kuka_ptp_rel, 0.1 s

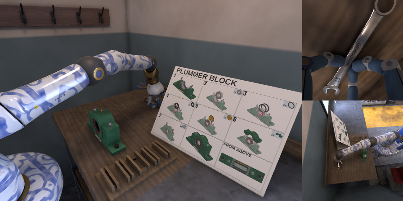R joints 2 70 0 32 -4 61 15, 783 -40 861, 28 -8 -96, 92 -25 29, 10, tips 0 -23 134, 6 4 132, -6 4 133. Torso joints 497. Base. Camera 51 -475 1292, 75 50 -43, 56 -83 1

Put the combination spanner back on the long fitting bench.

PTP_REL {A1 0.00, A2 0.06, A3 0.00, A4 -0.11, A5 0.00, A6 0.06, A7 0.00}
GRIP(12.4)
SET_thumb({thumb_x 0.0, thumb_y -1.1, thumb_z 0.0})
SET_index({index_x 0.2, index_y 1.0, index_z 0.2})
SET_middle({middle_x -0.1, middle_y 1.0, middle_z 0.1})
